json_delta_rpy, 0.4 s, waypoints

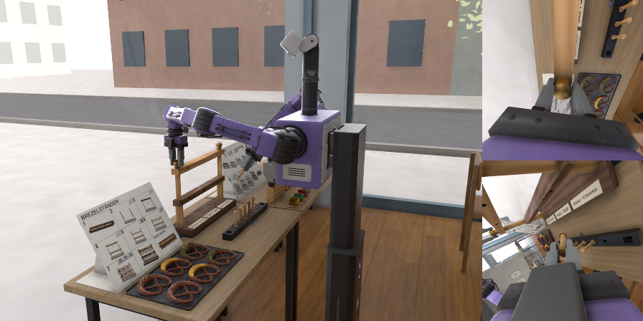R 471 -333 226, 25 72 -65, -26 -60 -76, 17. L 618 65 331, 0 0 -100, -99 14 0, 33. Base. Camera -391 1602 792, 40 -88 -24, -91 -41 -1

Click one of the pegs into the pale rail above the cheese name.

{"right": {"position": {"x": 23.9, "y": -1.1, "z": 1.0}, "rotation": {"roll": 10.8, "pitch": -36.6, "yaw": 2.5}, "grip": 0.00}, "left": {"position": {"x": 0.5, "y": 0.0, "z": 0.0}, "rotation": {"roll": 0.0, "pitch": 0.0, "yaw": -0.2}, "grip": 0.00}, "base": {"forward": 0.5, "left": 0.0, "turn_left": 0.0}}
